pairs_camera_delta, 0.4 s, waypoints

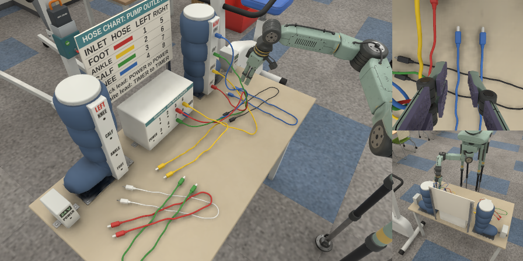R 228 -235 1223, -21 54 82, 59 -60 54, 27. Base. Camera 913, 2 -65 -76

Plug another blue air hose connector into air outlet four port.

position x=-47 y=+26 z=+80 rotation rx=+0.5 ry=+0.4 rz=-0.3 | base forward=+0 left=+0 turn_left=+0.0
